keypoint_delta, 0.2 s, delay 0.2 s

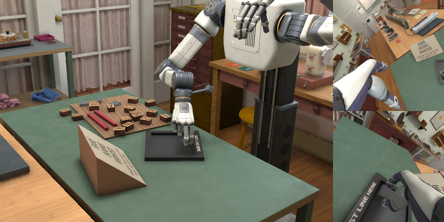R 82 691 1437, -1 100 0, 4 0 -100, 31, tips 15 23 124, 23 69 125, 6 69 125, -10 42 56, -22 42 51. L 245 244 1219, 0 100 0, 80 0 60, 96, tips 15 12 123, 21 -106 124, 4 -106 125, -13 -107 122, -28 -104 102. Base. Camera 744, 0 37 93, 100 -1 0

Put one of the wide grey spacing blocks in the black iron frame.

R503500495500501485498501514t501509498i499496499m500496499r500500500l500500500 L500500501 B500500500
